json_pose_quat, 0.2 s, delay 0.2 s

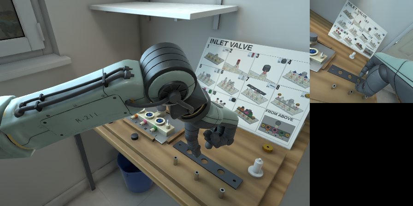R 151 -498 117, 2 -2 -100, 45 -89 3, 10, tips 19 35 149, 21 77 151, 8 52 90, -13 48 79. Base. Camera -176 -351 448, 85 -8 -52, -11 -99 -2
{"arm": {"position": [0.151, -0.498, 0.117], "rotation": [0.011, 0.973, 0.230, 0.009], "gripper": 0.010, "thumb": [0.019, 0.035, 0.149], "index": [0.021, 0.077, 0.151], "middle": [0.008, 0.052, 0.090], "ring": [-0.013, 0.048, 0.079]}, "base": [0.000, 0.000, 0.000]}

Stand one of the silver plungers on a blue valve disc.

{"arm": {"position": [0.084, -0.526, 0.091], "rotation": [0.000, 0.974, 0.227, 0.002], "thumb": [0.020, 0.035, 0.149], "middle": [0.008, 0.052, 0.089], "ring": [-0.013, 0.049, 0.079]}}
